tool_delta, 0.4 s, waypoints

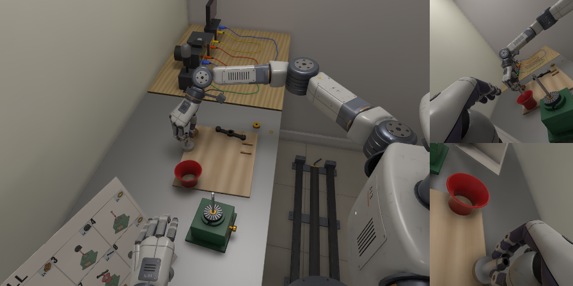R -101 768 769, 0 100 0, -69 0 -72, 14, tips 15 31 124, 23 59 126, 6 60 126, -10 40 66, -22 39 60. L -97 632 291, 3 82 57, -5 57 -82, 96, tips 15 12 123, 21 -106 124, 4 -106 125, -13 -107 122, -28 -104 102. Base. Camera 835, 0 72 69, 100 0 0

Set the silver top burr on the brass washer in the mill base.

R500500488500500500486t504533486i497481493m499483491r500500495l501500496 L500500500
